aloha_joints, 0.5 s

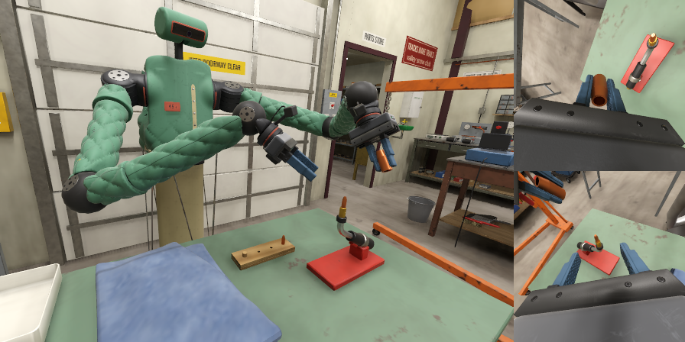R joints 54 9 -54 101 -144 68 19, 820 238 1132, 54 62 -58, 76 -65 0, 72. L joints 61 60 -52 104 -122 75 144, 877 424 1153, 59 -3 -81, -78 -28 -56, 24. Torso joints 780. Camera 1272 -113 1276, -88 39 -26, 40 92 5
[1.062, 1.044, -0.902, 1.823, -2.131, 1.317, 2.513, 0.22, 0.937, 0.165, -0.943, 1.763, -2.511, 1.178, 0.336, 0.66, 0.780]

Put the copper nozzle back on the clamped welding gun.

[1.182, 0.878, -0.974, 1.694, -1.962, 1.670, 2.527, 0.00, 0.895, 0.316, -0.893, 1.996, -2.462, 1.271, 0.376, 1.00, 0.779]
